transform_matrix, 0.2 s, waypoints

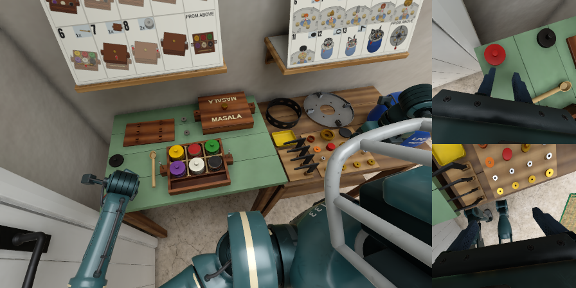R 320 -201 154, 0 0 -100, 0 -100 0, 110. L 266 590 69, 23 47 -85, 90 -44 1, 34. Base. Camera 33 263 686, 54 -1 -84, -6 -100 -3
right matrix: 1.000 0.000 0.000 0.320 0.000 -1.000 0.001 -0.201 0.000 -0.001 -1.000 0.154; gripper: 0.110
left matrix: 0.369 0.900 0.231 0.266 0.769 -0.435 0.467 0.590 0.522 0.005 -0.853 0.069; gripper: 0.034
base: 0.000 0.000 0.000

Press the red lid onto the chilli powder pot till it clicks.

right matrix: 1.000 0.000 0.000 0.320 0.000 -1.000 0.000 -0.201 0.000 0.000 -1.000 0.153
left matrix: 0.340 0.913 0.226 0.264 0.760 -0.409 0.506 0.631 0.554 0.000 -0.832 0.063
